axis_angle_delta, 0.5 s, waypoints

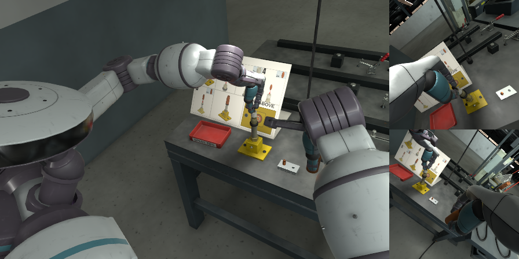R 664 -224 300, 0 0 -100, 90 44 0, 19, tips 23 38 153, 30 81 155, 6 75 155. L 789 110 219, -1 1 -100, -95 -31 0, 0, tips 21 -44 153, 24 -74 154, 9 -55 80. Camera 199 -498 849, 38 67 -64, 80 -59 -14

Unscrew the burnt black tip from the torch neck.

right position: 0.0 0.0 0.1; rotation: -0.95 -0.31 -0.04 0.1; gripper: 0.4; thumb: 0.1 1.1 -0.2; index: 0.0 -1.1 -0.3; middle: 0.0 -0.1 0.0
left position: 0.2 0.2 0.1; rotation: -0.01 0.00 -1.00 56.5; gripper: 0.4; thumb: 0.0 0.3 0.0; index: 0.0 -0.2 0.0; middle: 0.0 0.1 0.4
